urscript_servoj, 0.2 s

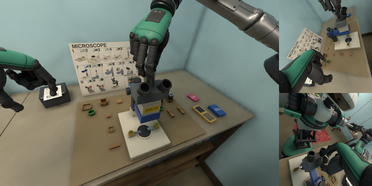R joints 122 42 -81 87 142 -105 -75, 433 -122 314, 4 1 -100, -72 69 -2, 26, tips 15 26 124, 24 68 125, 6 66 125, -10 40 66, -21 39 60. L joints 128 72 -87 125 108 -71 8, 430 163 262, 0 1 -100, -66 75 0, 34, tips 15 -13 124, 15 -80 126, 6 -44 74, -10 -40 66, -21 -39 59. Torso joints 182. Base. Head -14 26. Camera 184 -22 439, 76 -22 -61, -24 -97 5
servoj([2.1319, 0.7312, -1.4220, 1.5144, 2.4815, -1.8282, -1.3170]) # right
rq_move(186) # right
set_thumb([0.015, 0.026, 0.124]) # right
set_index([0.024, 0.068, 0.125]) # right
set_middle([0.006, 0.066, 0.125]) # right
set_ring([-0.010, 0.040, 0.066]) # right
set_little([-0.021, 0.039, 0.060]) # right
servoj([2.2310, 1.2603, -1.5167, 2.1734, 1.8792, -1.2471, 0.1336]) # left
rq_move(164) # left
set_thumb([0.015, -0.013, 0.124]) # left
set_index([0.015, -0.080, 0.126]) # left
set_middle([0.006, -0.044, 0.074]) # left
set_ring([-0.010, -0.040, 0.066]) # left
set_little([-0.021, -0.039, 0.059]) # left
set_torso([0.182])
set_base([0.000, 0.000, 0.0000])
set_head([-0.2499, 0.4521])

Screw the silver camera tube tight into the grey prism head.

servoj([2.1437, 0.7200, -1.4318, 1.5040, 2.4904, -1.8474, -1.3335]) # right
rq_move(187) # right
set_thumb([0.015, 0.024, 0.124]) # right
set_index([0.024, 0.065, 0.125]) # right
set_middle([0.006, 0.067, 0.125]) # right
servoj([2.2341, 1.2593, -1.5141, 2.1735, 1.8819, -1.2500, 0.1358]) # left
set_index([0.015, -0.081, 0.126]) # left
set_torso([0.181])
set_base([0.000, 0.000, 0.0005])
set_head([-0.2486, 0.4526])
